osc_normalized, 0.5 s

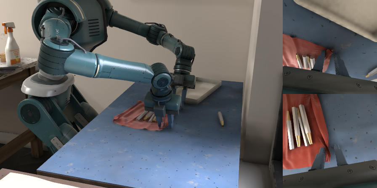R 434 -296 20, 9 41 -91, 98 -21 0, 26. L 464 -110 19, -9 -43 -90, 98 -19 -1, 26. Base. Camera 502 -1342 475, -13 94 -32, 99 15 1

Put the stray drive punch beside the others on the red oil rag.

[0.199, -0.044, -0.001, 0.000, 0.000, 0.000, 0.52, 0.204, -0.041, -0.002, 0.002, -0.009, -0.001, 0.52, 0.000, 0.000, 0.000]
